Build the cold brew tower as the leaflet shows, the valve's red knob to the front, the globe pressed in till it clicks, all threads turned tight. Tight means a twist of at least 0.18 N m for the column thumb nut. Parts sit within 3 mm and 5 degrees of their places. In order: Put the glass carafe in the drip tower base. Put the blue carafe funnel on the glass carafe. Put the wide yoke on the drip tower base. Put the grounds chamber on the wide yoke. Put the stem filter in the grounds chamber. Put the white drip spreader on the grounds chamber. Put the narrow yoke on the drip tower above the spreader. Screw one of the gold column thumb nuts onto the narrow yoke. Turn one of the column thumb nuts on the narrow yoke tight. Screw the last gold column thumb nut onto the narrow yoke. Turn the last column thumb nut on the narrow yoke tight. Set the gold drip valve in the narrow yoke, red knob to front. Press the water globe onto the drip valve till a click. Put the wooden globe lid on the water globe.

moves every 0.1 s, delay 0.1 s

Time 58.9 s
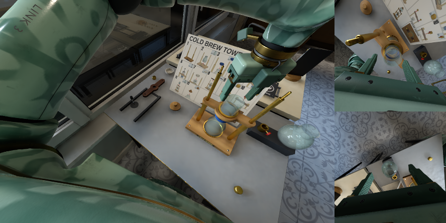C557 R635564275500600500425500434098e631521204 L552568308500600500600500499070e478507317 E522557

L454487502500513500500
L449490509500515501500
L448494516500517501500
L449496521500519501500
L450498525500519501500
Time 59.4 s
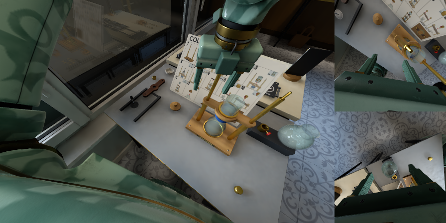C557 R635564275500600500425500434098e631522204 L527563312501600501596499473070e452506325 E522557

L450499527500519501500e451518509
L451500528500519501500
L452501528500518501500
L454501526500517501500
L457501524500515501500
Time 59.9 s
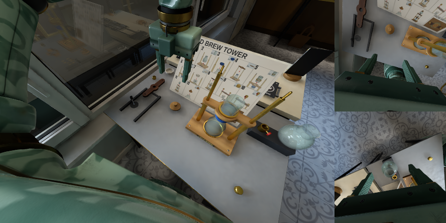C557 R635563275500600500425500434098e631521204 L501562327502600501581499442070e426515327 E522557

L462502522500512501500
L466503519500510502500
L471502516500508502500
L475502514500507501500
L479502512500505501500
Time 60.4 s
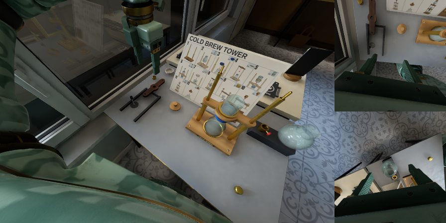C557 R635563275500600500425500434098e631521204 L483563337501600500568500427070e412521324 E522557

L483501509500504501500
L491500505
L497500502500501500500
hold
hold
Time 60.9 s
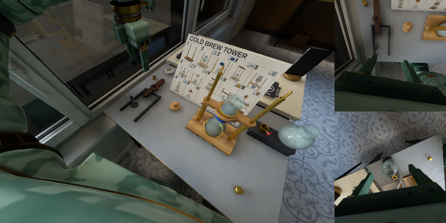C557 R635563275500600500425500434098e631521204 L478564341500600500564500424070e409522323 E522557

B500500499
B500500491
B500500475
B500500458
B500500445
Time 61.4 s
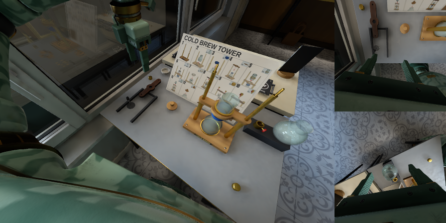C557 R635563275500600500425500434098e631521204 L478564341500600500564500424070e409522323 E522557

B500500437
B500501434
B500501437
B501500445
B501500457
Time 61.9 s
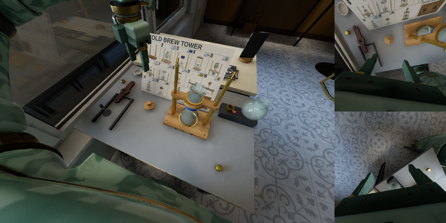C557 R635563275500600500425500434098e631521204 L478564341500600500564500424070e409522323 E522557

B500500474
hold
hold
hold
hold
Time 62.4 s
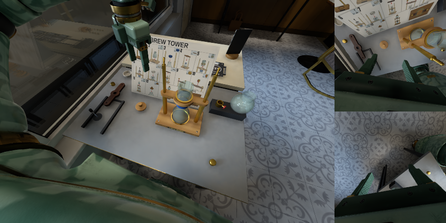C557 R635563275500600500425500434098e631521204 L478564341500600500564500424070e409522323 E522557

L500499499
hold
hold
hold
L493507499500503500482
L486516499500507500471
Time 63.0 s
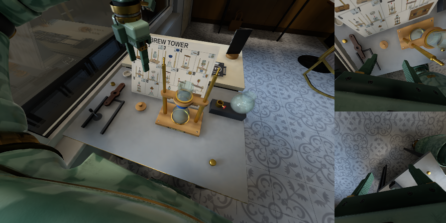C557 R635564275500600500425500434098e631521204 L477565341500600500563500422065e408523323 E522557

L480521496500509500500
L476521491500511500495
L470522488500512500500
L464523487500512500500
L458524488500511500500
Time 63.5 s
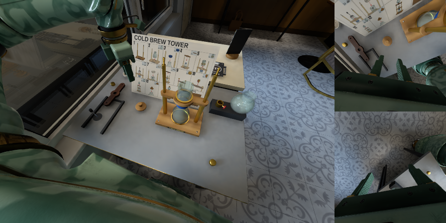C557 R635563275500600500425500434098e631521204 L462577337501600500546500411036e394533315 E522557

L455524489500509500500
L452524491500507501500
L451523492499506501500
L450522492499505501500
L451521492500504500500
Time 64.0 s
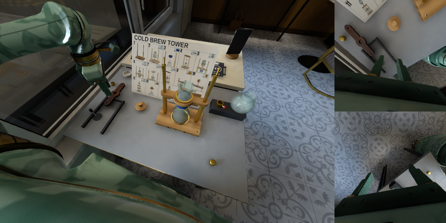C557 R635563275500600500425500434098e631521204 L437590332500600500534500406036e376539294 E522557

L455520493500503500500
L459519494500503501500
L465518495500503501500
L470517496500502500500e493504477
L475516497500502500500
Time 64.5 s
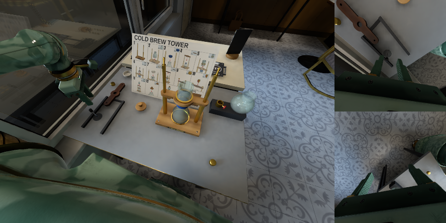C557 R635563275500600500425500434098e631521204 L416600330500600500529500404036e368539276 E522557

L479516497
L485516497
L491514498
L496509499
L498503500501501500500
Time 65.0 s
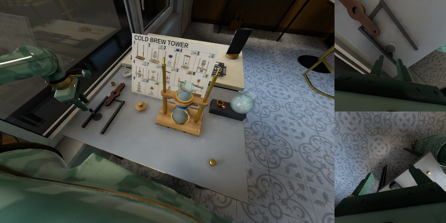C557 R635563275500600500425500434098e631521204 L409608329500600500527499404036e367540271 E522557

hold
L500499499500500500500
hold
hold
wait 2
L502506500
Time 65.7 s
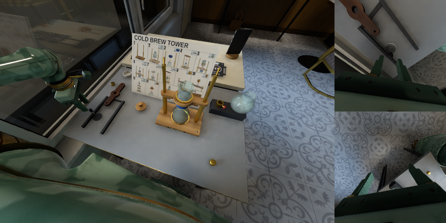C557 R635563275500600500425500434098e631521204 L409608329500600500527500404036e367540271 E522557

L503513500
L503515499
L502513499
L501511499
L500510500
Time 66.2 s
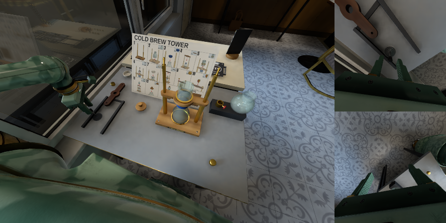C557 R635563275500600500425500434098e631521204 L411615328500600500527500404036e368540274 E522557

L499506500
hold
hold
L500499499500500500464
hold
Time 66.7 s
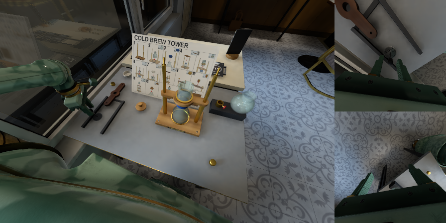C557 R635563275500600500425500434098e631521204 L410616328500600500527500404028e368540274 E522557

L500500500
hold
hold
hold
L501489500
L502479500501499500500
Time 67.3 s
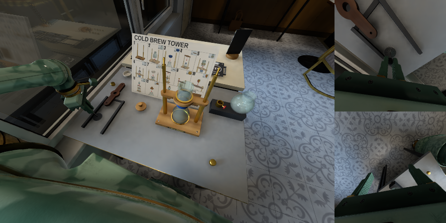C557 R635563275500600500425500434098e631521204 L411615328501600500527500404012e368540274 E522557

L504473502501497500500
L508473503500495499500
L517475501500494499500e501502506
L525477498500494499500
L534476495500495499500
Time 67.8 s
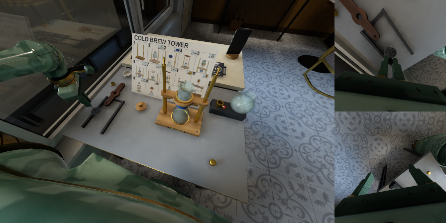C557 R635563275500600500425500434098e631521204 L418601329501600501535501406012e368540275 E522557

L541474492
L545472491500498500500
L546472490499497500500
L546472489499497499500
L547472489500498499500
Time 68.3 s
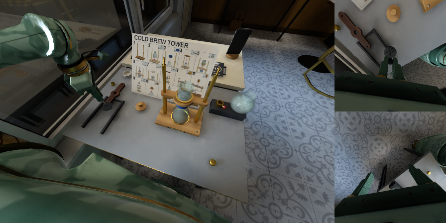C557 R635563275500600500425500434098e631521204 L441587324502600501541500409012e375538292 E522557

L547472489
L547472489500499500500e533486544
L547472489499498500500
L547472490499498499500
L547473490500498499500
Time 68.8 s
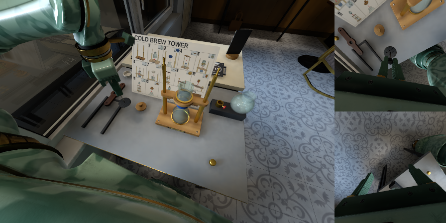C557 R635564275500600500425500434098e631521204 L466572318501600501543500410012e394531315 E522557

L547473492500498499500
L548473493500498499500
L549474495500498499500
L548476498500498500500
L547478501499498500500
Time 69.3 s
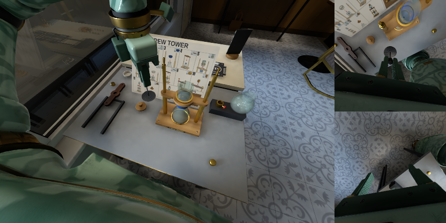C557 R635564275500600500425500434098e631521204 L491558315501600501547500412012e420516326 E522557

L544481506499498499500
L539485511500498499500
L533490515500498499500
L529495517500498500500
L525500516500498500500
